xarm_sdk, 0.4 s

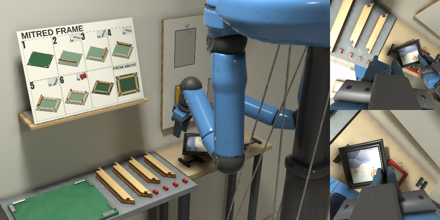R 464 -35 97, 44 5 -90, 73 -61 32, 15. L 385 152 190, 33 -7 -94, 29 -94 17, 36. Camera -835 1064 946, 75 -52 -40, -56 -83 1
right.set_servo_cartesian([463.6, -35.1, 97.4, 160.5, -17.6, 56.0])
right.set_gripper_position(136)
left.set_servo_cartesian([384.8, 151.9, 189.7, 169.8, -17.0, 20.4])
left.set_gripper_position(326)

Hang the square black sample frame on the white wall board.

right.set_servo_cartesian([474.5, -60.7, 120.9, 150.3, -9.2, 70.3])
right.set_gripper_position(0)
left.set_servo_cartesian([384.7, 152.0, 189.7, 169.7, -17.0, 20.4])
